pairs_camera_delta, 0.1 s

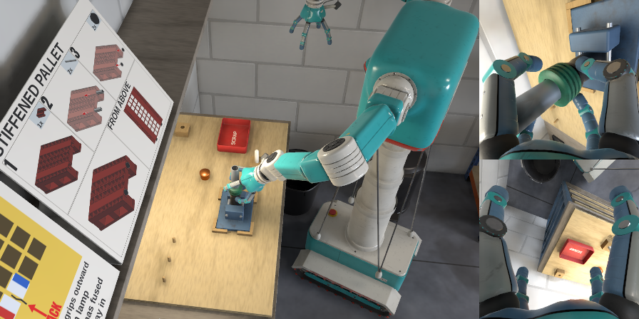R 250 -437 1771, 0 67 74, -49 65 -58, 126, tips 0 -73 123, 72 0 123, 0 72 123, -72 0 123. L -13 91 1589, -61 35 72, 75 -6 66, 53, tips 0 33 123, 33 0 123, 0 -33 123, -34 0 123. Base. Camera 1388, 0 -67 -74

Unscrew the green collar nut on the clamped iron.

R: position x=+0 y=+0 z=+0 ring ring_x=+0 ring_y=+0 ring_z=+0 | L: position x=+0 y=+1 z=+1 rotation rx=-0.3 ry=-1.2 rz=-1.6 grip=-8 thumb thumb_x=+0 thumb_y=-3 thumb_z=+0 index index_x=-4 index_y=+0 index_z=+0 middle middle_x=+0 middle_y=+4 middle_z=+0 ring ring_x=+4 ring_y=+0 ring_z=+0 | base forward=+0 left=+0 turn_left=+0.0
